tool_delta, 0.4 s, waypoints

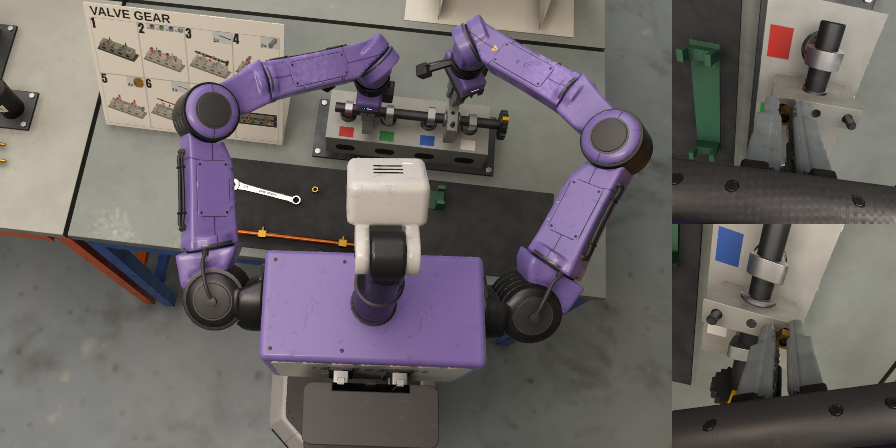R 257 1287 704, 0 100 0, -36 0 93, 12. L 71 1287 667, 0 100 0, 13 0 99, 12. Base. Camera 1448, 0 95 31, 100 0 0

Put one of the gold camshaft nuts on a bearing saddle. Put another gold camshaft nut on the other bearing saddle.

R500500500500500623488 L501499501501501610488
